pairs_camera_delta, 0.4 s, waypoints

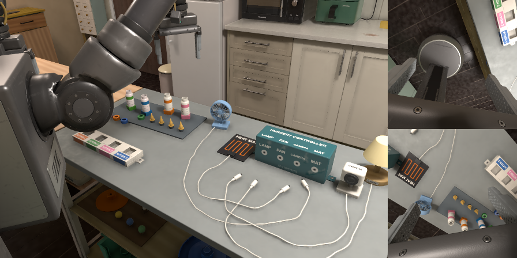R -45 -219 925, 5 85 52, -96 18 -21, 108. L -487 -124 825, 5 85 52, 96 -18 21, 110. Base. Camera 665, -5 -85 -52

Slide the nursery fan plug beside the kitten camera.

R: position x=+44 y=+35 z=-9 rotation rx=-0.6 ry=-15.3 rz=-13.5 grip=-69 | L: position x=-1 y=+0 z=+1 | base forward=+0 left=+0 turn_left=+0.0
